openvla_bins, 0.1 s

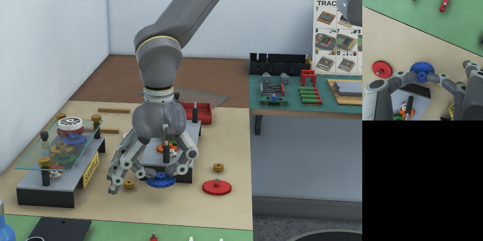R -45 119 1154, 0 93 38, -98 8 -19, 19, tips 0 -23 158, 30 103 172, 0 19 160, -30 101 173. Base. Camera 603, 1 -93 -37

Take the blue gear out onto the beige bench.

128 137 131 129 124 126 7 128 128 128 128 128 128 128 128 128 128 128 128 128 128 128
